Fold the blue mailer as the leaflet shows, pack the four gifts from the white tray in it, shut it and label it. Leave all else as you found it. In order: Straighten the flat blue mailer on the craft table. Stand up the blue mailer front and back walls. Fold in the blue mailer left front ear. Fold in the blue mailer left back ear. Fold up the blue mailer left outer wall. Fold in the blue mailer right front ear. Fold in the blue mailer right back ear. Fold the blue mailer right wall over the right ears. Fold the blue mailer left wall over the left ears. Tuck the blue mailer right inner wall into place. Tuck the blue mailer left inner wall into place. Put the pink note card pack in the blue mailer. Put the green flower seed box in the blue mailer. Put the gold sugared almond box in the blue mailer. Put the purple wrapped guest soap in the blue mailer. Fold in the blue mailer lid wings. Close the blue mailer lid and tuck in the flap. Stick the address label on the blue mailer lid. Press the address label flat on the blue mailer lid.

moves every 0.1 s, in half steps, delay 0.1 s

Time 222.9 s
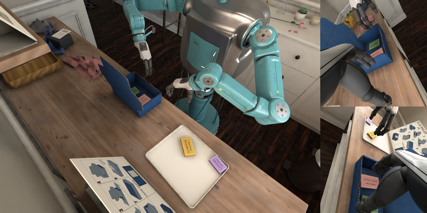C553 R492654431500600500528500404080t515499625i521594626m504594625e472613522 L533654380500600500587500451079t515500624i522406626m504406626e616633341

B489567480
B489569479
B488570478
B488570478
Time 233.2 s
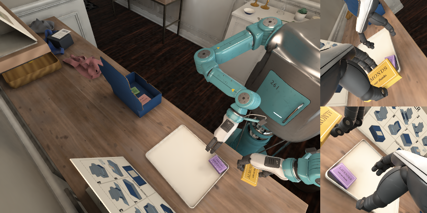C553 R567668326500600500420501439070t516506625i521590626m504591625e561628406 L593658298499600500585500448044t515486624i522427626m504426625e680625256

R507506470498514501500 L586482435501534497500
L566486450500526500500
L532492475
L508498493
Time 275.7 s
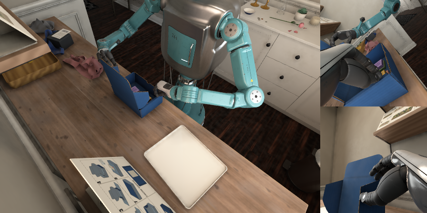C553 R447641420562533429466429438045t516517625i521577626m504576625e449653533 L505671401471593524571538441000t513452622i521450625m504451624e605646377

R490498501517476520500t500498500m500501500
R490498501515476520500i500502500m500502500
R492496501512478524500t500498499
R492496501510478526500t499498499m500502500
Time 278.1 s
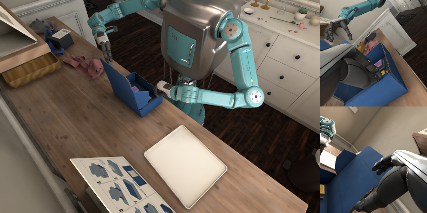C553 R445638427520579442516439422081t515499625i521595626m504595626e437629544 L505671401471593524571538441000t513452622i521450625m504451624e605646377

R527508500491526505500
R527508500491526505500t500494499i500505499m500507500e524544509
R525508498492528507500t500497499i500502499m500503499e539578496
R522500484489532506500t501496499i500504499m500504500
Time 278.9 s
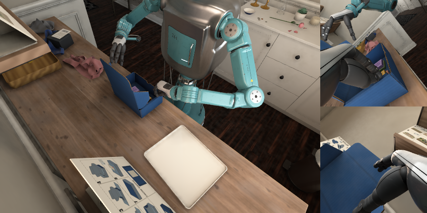C553 R455636420485567427490426434096t515488623i521606624m504606626e455658533 L505671401471593524571538441000t513452622i521450625m504451624e605646377

R523478453475532508500
R525478452478532509500
R524478450478532509500e608544417
R523480448478532509500e594526426
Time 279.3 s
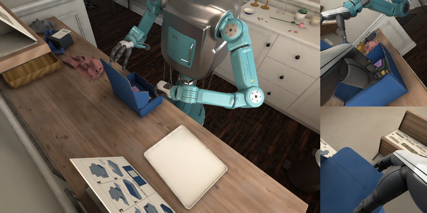C553 R459631410465553423480415451096t515488623i521606624m504606626e477672515 L505671401471593524571538441000t513452622i521450625m504451624e605646377

R522480451478532509500e576512434
R517484467485522507500e549504455
Re519500481
R499498498498502501500
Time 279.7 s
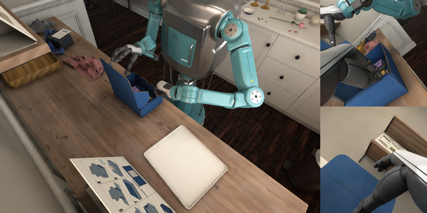C553 R463627402449541425477409466096t515488623i521606624m504606626e488673505 L505671401471593524571538441000t513452622i521450625m504451624e605646377

hold
hold
R485510486502500499500e475494495
R470518472e455486491
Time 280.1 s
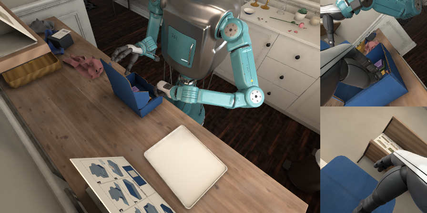C553 R463627402448541425477409467096t515488623i521606624m504606626e487673505 L505671401471593524571538441000t513452622i521450625m504451624e605646377

R464522465e453484490
R471522469498500501500e462486493
R484528484491502505500e480496509
R497530497485500511500e499506523
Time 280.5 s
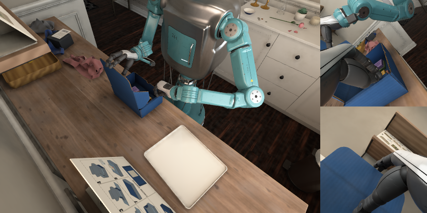C553 R456631395448540425477408467096t515488623i521606624m504606626e479671504 L505671401471593524571538441000t513452622i521450625m504451624e605646377

R508526506478500516500e509510529
R511518509473500519500e501506523
R513518508471500522500i499494503e483498518
R516520510473498519500i499492503e469490514
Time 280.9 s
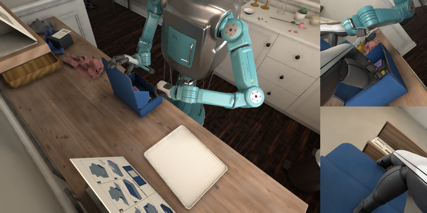C553 R458634397444520420489402484096t515488623i522611622m504606626e479671509 L505671401471593524571538441000t513452622i521450625m504451624e605646377

R522520516486498509500t501499500e485496518
R524524524503500497500i500491504
R526530528519500488500t502499500i500489504
R526534529526500483500i500486505m500495500
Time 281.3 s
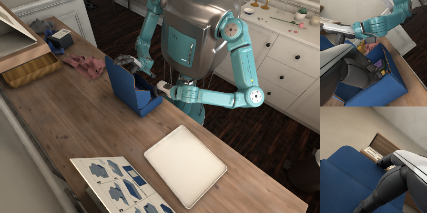C553 R463636401443512418493401491096t515488623i521615620m504611624e480672514 L505671401471593524571538441000t513452622i521450625m504451624e605646377

R516530518519500488500i499481507
R505526503511500494500i499477508m500489502
Ri499474509m501487503
R497516497i500476508m501490502
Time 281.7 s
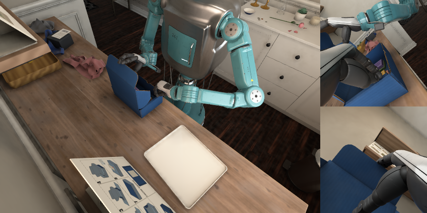C553 R466639405445523420487403481096t516487623i521611622m504607625e483674517 L505671401471593524571538441000t513452622i521450625m504451624e605646377

Ri500481505m501497501
Rt499500500m500503500
Ri500491502m500505499
Ri500495501
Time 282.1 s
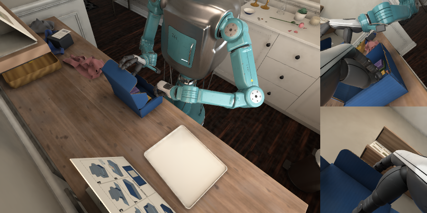C553 R466640405445523420487403481096t515487623i521597627m505603626e483674517 L505671401471593524571538441000t513452622i521450625m504451624e605646377

Ri501497501
R503512503505500496500i501498500
R510520512509500495500i501499500
R516526516512500492500i500499500
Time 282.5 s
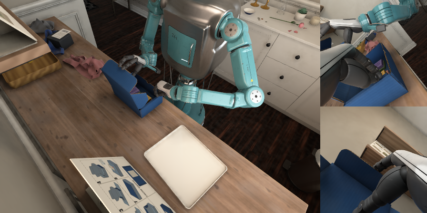C553 R467641405445525420486403479096t515487623i521599626m505606625e484674518 L505671401471593524571538441000t513452622i521450625m504451624e605646377

R516528518512502492500i500502499
R516530518512502492500i500504499
R514532517514500491500i501505498
R511534513516500491500i501504498
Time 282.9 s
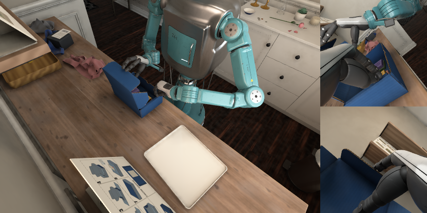C553 R470646409446534423481406472096t515487623i521602626m505606625e488675523 L505671401471593524571538441000t513452622i521450625m504451624e605646377

R510534512515500489500i501502499
R507526508512500492500i500502499
R503516503i500502499
R500508500i500503499
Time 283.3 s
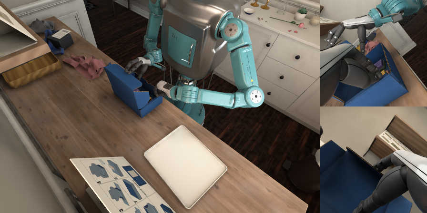C553 R472651412449543426476410465096t515487623i521604625m505606625e489675525 L505671401471593524571538441000t513452622i521450625m504451624e605646377

hold
Rm499500501
Rm499499501
hold
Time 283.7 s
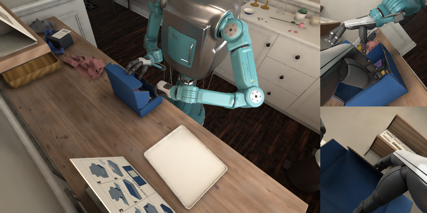C553 R472652412449543426476410464096t515487623i521606624m504608625e490676525 L505671401471593524571538441000t513452622i521450625m504451624e605646377

R498504501503500497500m500497501
R493506504512500492500
R490508507520502485500i501500500
R489512506524502484500m499496501
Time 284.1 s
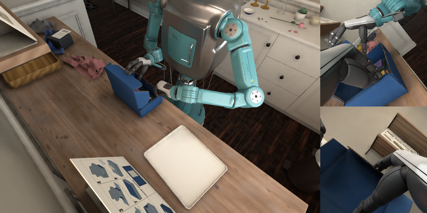C553 R472653413450549428473413460096t515487623i521606624m505608625e489675525 L506671401471593524571538441000t513451622i521450625m504451624e605646377

R490514501524500482500
R488514495524500482500m499495501
R491512492522500484500i499501500
R494508494515500489500m499493501
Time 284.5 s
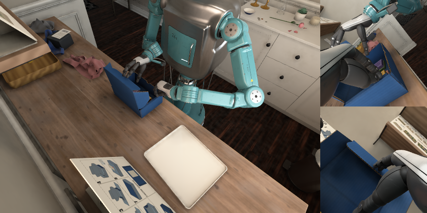C553 R470655413457565438463424446096t515487623i522605625m504609625e486675520 L505671401471593524571538441000t513451622i521450625m504451624e605646377

hold
Rm499493501
hold
hold
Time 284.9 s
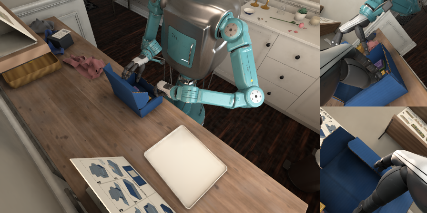C553 R470656413459569441461428443096t515487623i521606624m504606625e486675519 L505671401471593524571538441000t513451622i521450625m504451624e605646377

Rm500496500e487496498
R499502498e456488495
Re430476491
Re419468488
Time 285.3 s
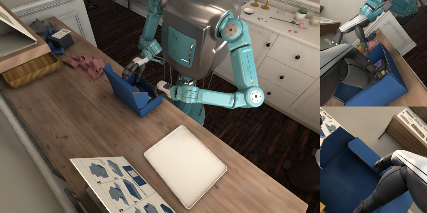C553 R470656413459569441461428443096t515487623i521606624m504604625e478672518 L505671401471593524571538441000t513452622i521450625m504451624e605646377

Rm501499501e419462484
Rm501500501e424458480
Re428454479
Rm500500501e434452477
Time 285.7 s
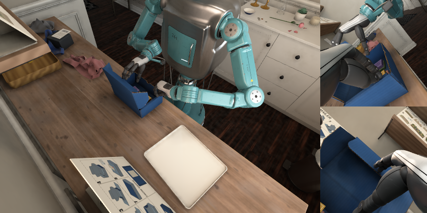C553 R470656413459569440461428443096t515487623i521606624m504605626e462664515 L505671401471593524571538441000t513451622i521450625m504451624e605646377

Re445454478
R499504498
Rm500499500
hold
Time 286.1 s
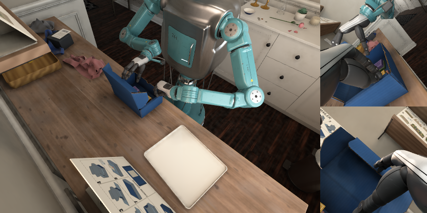C553 R470656413459569441461428443096t515487623i521606624m504607626e455658512 L505671401471593524571538441000t513451622i521450625m504451624e605646377

hold
R504478505512500492500e493490479
R510452512522500484500m501498500e490482457
R512438513526500481500e491476440
R510438512527500481500e495472430
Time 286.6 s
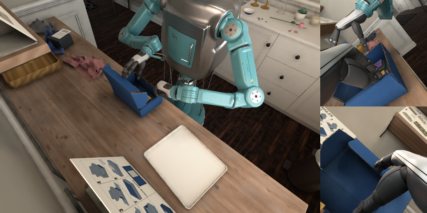C553 R472650415464577448456436437096t515487623i521606624m504605626e454655505 L505671401471593524571538441000t513451622i521450625m504451624e605646377

R503430503528500483500m500500499e497462419
R493422498526498483500t500501500i500499500e498452421
R478434509523486486500m499500500
R462452527518472490500t500502501i500499501
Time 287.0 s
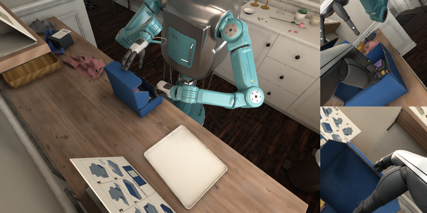C553 R472635416475589463450455426096t515488623i521605624m505605625e452646492 L505671401471593524571538441000t513451622i521450625m504451624e605646377

R452462534517464493500
R453462532515464493500i500499501m500499500
R458470526513464494500
R461480521511462496500t500501500i500498500m500498500 L501504497
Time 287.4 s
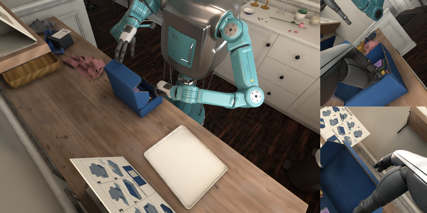C553 R463627423488594469469467411096t515490624i521605625m504604625e443641501 L505671401471593524571538441000t513451622i521450625m504451624e605646377

R461488517508462499500m500499500 L516470484
R464492512508462499500t500501500m500499500 L530434468500500500500m501509496
R465494509508462499500i500502499m500499500 L530420463504498505500t504485492i498512493m501504497
R465494509506462500500t500501501m500498500 L518430465506494511500t503497499i499504498m500500499
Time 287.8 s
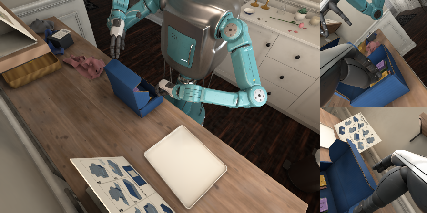C553 R456625427497596474495474404095t515491624i521599626m504603625e439637508 L509662396470593524571538441000t513452622i521450625m504451624e609640374

R463498510506462500500i500503499 L509442468509492514500t502513502i501489501m500491500
R465498509508462499500t500502501 L505446469510490518500t502509502i501497500m500495501
R465496509508462499500t500505501i500504499m500499500 L502448468510490518500t502514502i500492500m500491501e521488502
R466496507506462500500t500509502i500502500m500498501 L502450468510490518500t501506501i500498500m500497501e517488501
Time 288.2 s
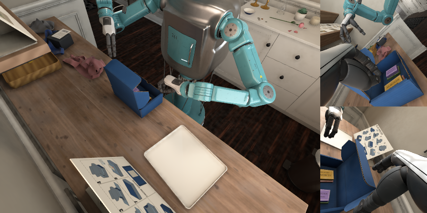C553 R449624429504598479522479405093t515492624i521598627m504601625e437634509 L511649390459587527570549448001t515461624i521444626m504444625e614637374

R468500504500468500500t500501500i500502499m500499500 L501450470510490518500t500508501i500493500m500492501
R472506498492474496500t500502500m500498500 L501450470510490518500t500503500i500498500m500497500
R478514490481484492500t500496499m500499500 L501450470510490518500t500507500i500493500m500493500
R482522483470492486500t500501500i500499500m500499500 L497452470509490516500t500502500i500499500m500499500
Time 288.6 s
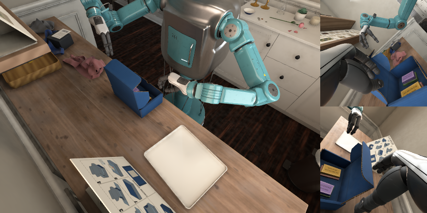C553 R443624429511597478542475413088t515497625i521600626m504600625e437634509 L511638383446579530566561457015t515468624i521438626m504438625e616636375

R485526480465496484500t500498499 L470460472508492512500t500506500i500494500m500494500
R485526480464496484500 L436470472504496507500t500510500i500490500m500490500
R485526480464496484500 L410484474t500515500i500485500m500485500
R485528480466496486500 L398498478t500518500i500483500m500483500
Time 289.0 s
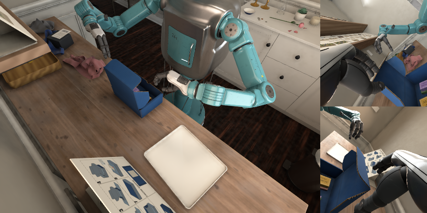C553 R440629424522587455541450424089t515495624i521599626m504599625e443645511 L502630377439573531563568463032t515477624i521429626m504429625e604639372

R495536477470496486500 L403524491t500518500i500482500m500483500
R502542474477498488500 L417544503t500518500i500482500m500482500
R505530482487500494500 L451536505t500514500i500486500m500486500
R504512492496500499500 L482516502
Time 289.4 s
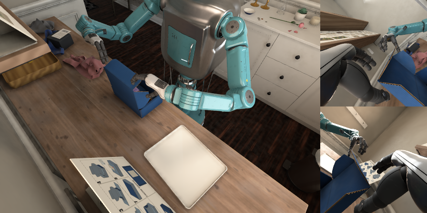C553 R439636419531574440537433436089t515495624i521599626m504599625e450652510 L483635376440573531563568463077t515499625i521406626m504407626e588642372

hold
hold
hold
R505504503509500501500t500505500i500496500m500495500 L501506504498500494500t500495500i500504500m500505500
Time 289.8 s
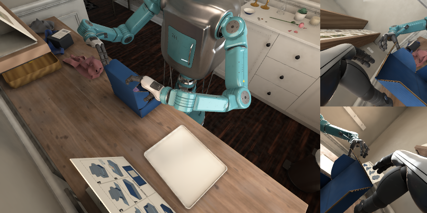C553 R440636418531573439537432437089t515495624i521599626m504599625e450653510 L482636376439573530563568463088t515505624i521401626m504401625e588642372

R509508503517500501500t500506500i500494500 L503510510496502487500i500506500
R509510501521500502500t500506500m500495500 L503510510496502480500i500508500
R508510498523502501500t500506500i501496499m500495500 L498510507498500475500t500496500i500504500m500505500e494470481
R507510496523502501500t500506500m500495500 L495508506500498475500t500496500i500503500m500505500
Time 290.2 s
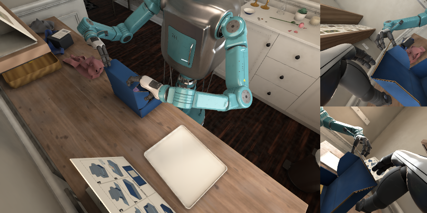C553 R441638419530581450537442428076t515502624i521592626m504593625e447650510 L483638378450581529571558461076t515499625i521409626m504407625e587638369

R505508496521502500500t500506500i500496500m500495500 L497508505499496477500t500496500i500503500m500505500
R502506499515502500500i500500501m500495500 L499506504500498485500t500496500i500498500m500505500
R502506499506502498500t500504500i500496500m500499500 L499506503502498493500t500496500m501500500
R505506496503508491500t500506500i500495500m500498500 L497508505511492496500t500496500m501500500
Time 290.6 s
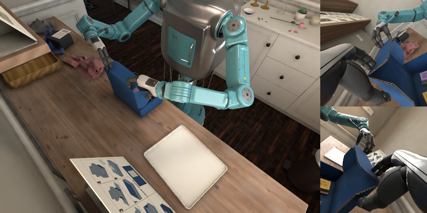C553 R442639419530586458536449422068t515508624i521590626m504590625e446648509 L483639378458586528578551463070t515494625i521408626m504410625e585635368

R509506495505516482500 L497508509520484496500t500496500i500498500
R511506496505522477500 L496506514523478495500t500501500
R514506498503522476500 L496504514526476496500t500495500i500503500m500503500
R519508500495522478500 L500506519524476503500
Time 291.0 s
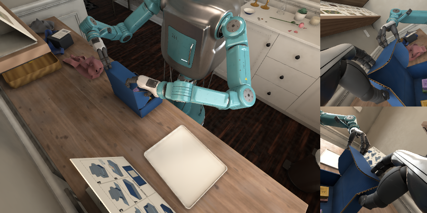C553 R444639418536582455517447417061t514512624i521586625m504589625e448652512 L482639381455582536583553483068t514492625i521407626m504409625e589637369

R525510505488522481500 L505508522519478513500
R528510508481520485500t501504500i500495500m500494500 L510508526515480520500
R526508510477514488500t501504500 L512506525514484523500t501495500i500503500m500504500
R517506507485508492500t501505500i500495500 L508504518507490517500m500504500
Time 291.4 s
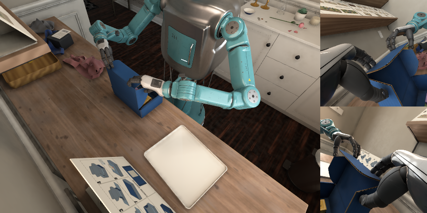C553 R449640419538571440499436423056t514513624i521582625m504586625e457661518 L483640386440571537577564501062t514488624i521410626m504412625e598642373

Rt502506500m500496500 L502502508502496508500t501495500i500503500m500504500
Ri500497500m500496500 Li500502500m500504500
Ri500497500m500495500 Lt501495500i500502500
Li500502500m500504500
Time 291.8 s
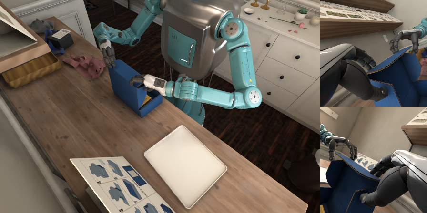C553 R450640420538569438498434425051t515516624i521580626m504585625e459662519 L484640386437569537575567503057t514486625i521414626m504414625e600643374

R502504499t501504500 Lt501495499i500502500
Li500502500m500505500
Li500502500
Lt500496500i500502500m500506500
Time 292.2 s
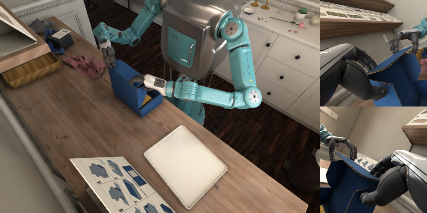C553 R450640420538569438498434425050t515517624i521580626m504584625e459662519 L484640387437569537575567503052t515483624i521416626m504415625e600643374

R506508505494498502500 L504506505499502504500i500502500
R519514519482494504500t500501500i500499500m500497500e538526515 L516512516497508518500t500496500
R528520529473492507500m500498500 L525518526494512527500i500502500
R529524533470490510500t500499500i500499500m500499500 L531524530491512530500
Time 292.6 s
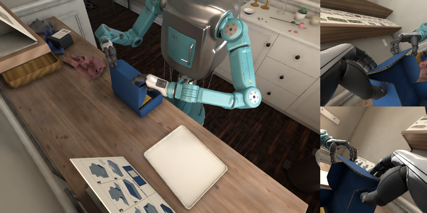C553 R453641423538562431502425433050t515517624i521580626m504584625e465667522 L486641389432562539567574498050t515482624i521418626m504416625e603649379

R529526531470488512500i500501500m500501500 L530526528486512530500t500498500i500501500m500503500
R528528529471486514500 L527530527486514530500t500501500i500499500m500501500
R526530528471486515500 L527532525486514528500m500499500
R525532526474484517500 L526532523484514528500
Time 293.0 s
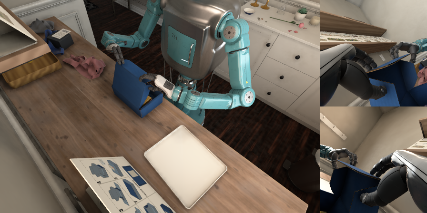C553 R459646429539550423515414452052t514516624i521581626m504586625e475671525 L492646395423550540549586485051t515482624i521418626m504415626e605661392

R522534524474484517500t501499500i500501500 L524534522483516526500i500499500
R520534523474482517500t501498500 L521534521483518526500
R519536521476480516500m500501500 L521536519483520524500t500501500
R516536518476480516500 L518536517483520524500i500501500
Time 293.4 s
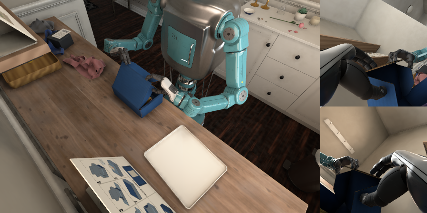C553 R463652434544541420531409471054t514515624i521581626m504586625e480673525 L497652399420540544529591469052t515483624i521417626m504414626e602667401

R514536517476480518500 L516538516482522523500i500502500e480506504
R513536515479478519500 L515538514481522521500
R510530512484482516500t501500500m500499500 L512532511484518516500t501501500m500502500
R506516506492490509500m500497500 L506516506492510509500
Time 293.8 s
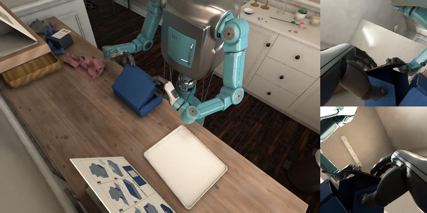C553 R466659437550534421545411490055t515514624i521581626m504587625e479673522 L500659402421534551510589455052t514484624i521419626m504414626e598668401

Rt502500500m500496500
Rm500496500
Rm500497500
R499498503i500501500
R486474523
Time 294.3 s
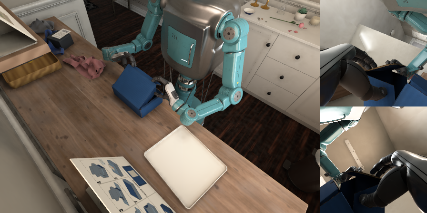C553 R467660438551535421546412491054t515513624i521581626m504583625e479673522 L501660403421534552508589454052t514484624i521419626m504415626e598668401

R477448545502502499500t501500501i500502500m500499500 Lt501499501
R482450535512510498500i500502500m500501500 Lm501502499
R495468510522520497500t499497500
R502480493527524498500t499495499i500503500m500503500
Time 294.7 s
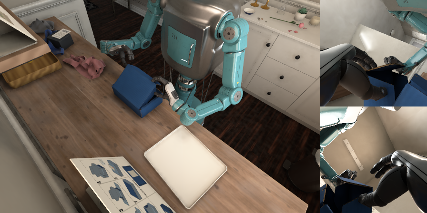C553 R463652444547539421545412483055t516513625i521583626m504582625e477672529 L501660403421534552508589454052t515484625i521419626m504415625e598668401

R501480491529526497500t499496499i500501500m500502500 Lt502499500m500502500
R501482491528526495500t499495500i500503500m500504500
R503482489528526495500t500498500i500501500m500502500
R503482489527524498500t500496500i500504500m500504500 Lt501499499
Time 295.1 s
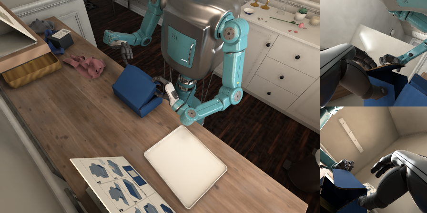C553 R463648442534555423538418457064t515507624i521586626m504586625e477671536 L501660403421534552508589454052t515484625i521419626m505415625e598668401

R503480489527524498500t500498500i500502500m500502500
R503480489529526497500t500496500i500504500m500504500
R503480489529526497500t500498500i500502500m500502500 Lm499502500
R501480489529526497500t500496500i500504500m500504500
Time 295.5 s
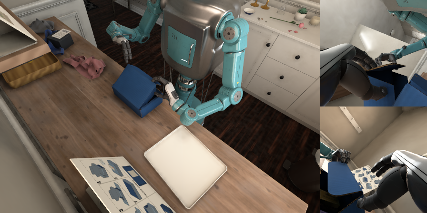C553 R463645440521570432527429435070t515504624i522590626m504589625e471667539 L501660403421534552508589454052t515484624i521419626m504415625e598668401

R503482489529526497500t500498500i500502500m500502500
R508490485529526497500t500495500i500504500m500504500 Lt500499500
R515498481528526495500t500497500i500502500e479496454
R518504477528524495500t500496500i500504500m500504500e484498442
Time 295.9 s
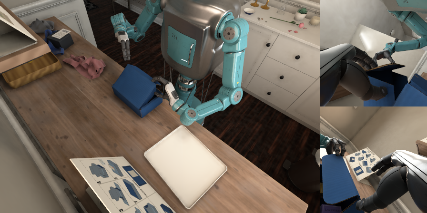C553 R464643437511583445512444418078t515500624i522593626m504593625e464665533 L501660403421534552508589454052t515484624i521419626m504415625e598668401

R520506477529524497500 Lm501503500
R522508476529526497500t500496500i500504500m500504500
R522508476529526497500t500498500
R522508476529526497500t500497500i499503500m500504500
